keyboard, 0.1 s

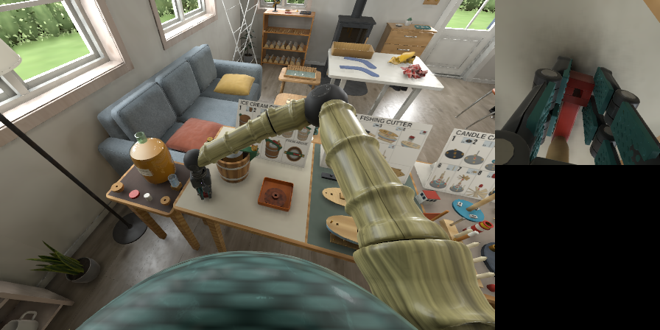R -200 752 478, 0 100 0, -98 0 -20, 23. Base. Head 1 49. Camera 1539, 0 75 66, 100 0 0

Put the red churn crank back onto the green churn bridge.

> a1 r22 e3 x23
